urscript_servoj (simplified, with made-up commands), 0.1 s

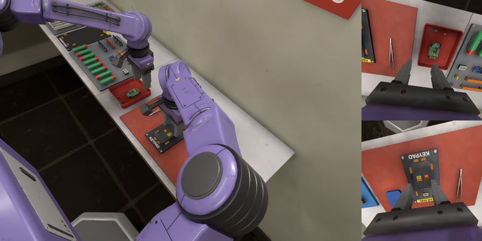R joints 122 5 56 82 106 82 -139, 506 16 833, -1 0 -100, 8 100 0, 47. L joints 128 37 48 90 -33 -90 59, 548 225 864, 0 0 -100, 9 100 0, 50. Torso joints 591. Base. Camera 215 -264 1406, 46 39 -80, 71 -70 6
right: servoj([2.1249, 0.0876, 0.9751, 1.4283, 1.8420, 1.4271, -2.4293])
right: rq_move(128)
left: servoj([2.2409, 0.6525, 0.8344, 1.5769, -0.5741, -1.5700, 1.0324])
left: rq_move(119)
set_torso([0.591])
set_base([0.000, 0.000, 0.0000])

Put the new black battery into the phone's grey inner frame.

right: servoj([2.1925, 0.2410, 0.9426, 1.5557, 1.8251, 1.4327, -2.5303])
right: rq_move(135)
left: servoj([2.2409, 0.6505, 0.8347, 1.5758, -0.5731, -1.5708, 1.0334])
set_base([0.000, 0.000, -0.0004])
